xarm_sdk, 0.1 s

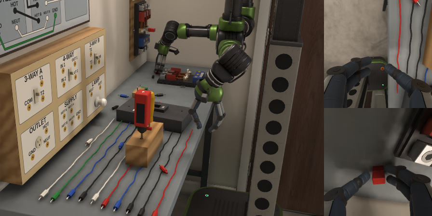R 486 -285 875, 23 10 -97, -39 92 0, 29, tips 0 -24 146, 12 22 147, -12 23 147. L 110 510 952, 0 6 -100, 99 -13 -1, 25, tips 0 21 146, 12 -20 147, -12 -21 147. Base. Camera -35 1703 1492, 22 -90 -38, -97 -25 4
right.set_servo_cartesian([485.5, -284.6, 875.4, -179.9, 14.6, -157.2])
right.set_gripper_position(197)
right.move_thumb(0.0, -23.6, 145.6)
right.move_index(11.5, 22.3, 147.0)
right.move_middle(-11.5, 23.1, 147.0)
left.set_servo_cartesian([109.5, 510.4, 951.9, -179.4, -3.1, 82.2])
left.set_gripper_position(168)
left.move_thumb(0.0, 21.4, 145.5)
left.move_index(11.5, -20.4, 146.8)
left.move_middle(-11.5, -20.8, 146.8)
base.move(0.0, 0.0, 0.0)

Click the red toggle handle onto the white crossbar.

right.set_servo_cartesian([485.5, -284.2, 875.2, -180.0, 14.6, -157.2])
right.set_gripper_position(185)
right.move_thumb(0.0, -21.2, 145.6)
right.move_index(11.5, 19.8, 147.0)
right.move_middle(-11.5, 20.5, 147.1)
left.set_servo_cartesian([109.4, 510.5, 951.8, -179.4, -3.1, 82.2])
left.set_gripper_position(170)
left.move_thumb(0.0, 22.2, 145.5)
left.move_index(11.5, -20.5, 146.8)
left.move_middle(-11.5, -20.9, 146.7)
base.move(-0.1, -0.1, 0.0)
